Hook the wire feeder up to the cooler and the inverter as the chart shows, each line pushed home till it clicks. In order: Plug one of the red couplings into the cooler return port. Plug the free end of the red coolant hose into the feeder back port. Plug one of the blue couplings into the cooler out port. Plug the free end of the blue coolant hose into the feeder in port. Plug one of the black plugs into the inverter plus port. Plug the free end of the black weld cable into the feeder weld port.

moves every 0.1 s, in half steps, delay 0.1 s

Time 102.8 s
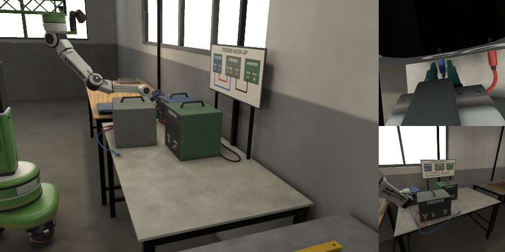C518 R445654788541589522547500412027e342585748

R491490497
R479472490
R456464491500506500500
R431470500498514501503
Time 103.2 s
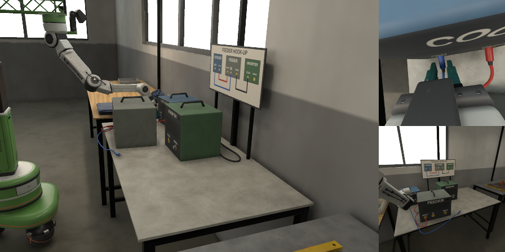C518 R442650786541589521546500411027e339587746

R408480509497522502500e415560505
R399486513497526502504e406562520
R396492512497526499500e403556530
R397494514496526500500e401548538
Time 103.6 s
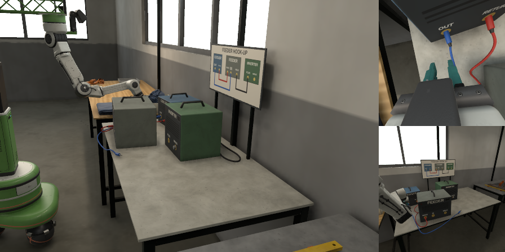C518 R422646788543589513532499405031e322599746

R395494515497526502500e403540549
R393494515497526502500
R393492515496526500500
R393492515496528500504
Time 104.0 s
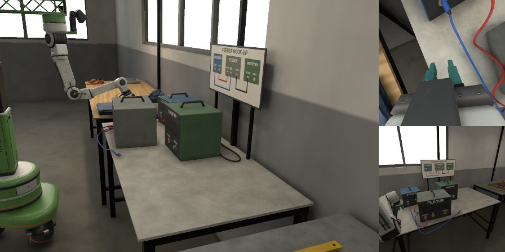C518 R400644791545589503513497401031e301608756

R393494515497528502500
R393494515495526503505e394496578
R393494515495526503500e395486570
R391494516495526503507e395478563
